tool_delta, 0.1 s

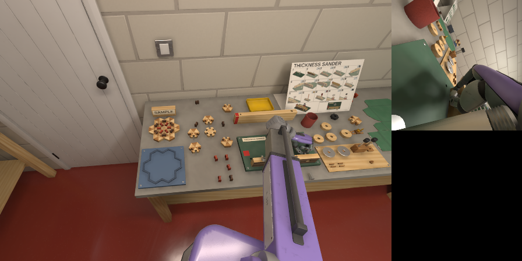R 541 783 462, 34 83 -44, 94 -34 8, 0, tips 15 35 121, 16 62 122, 6 33 79, -8 30 72, -17 31 62. Base. Camera 831, 0 80 60, 100 0 0

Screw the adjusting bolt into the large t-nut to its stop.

R500499499489502505501t501507497i501492498m500499496r500499496l501500496 B500500500
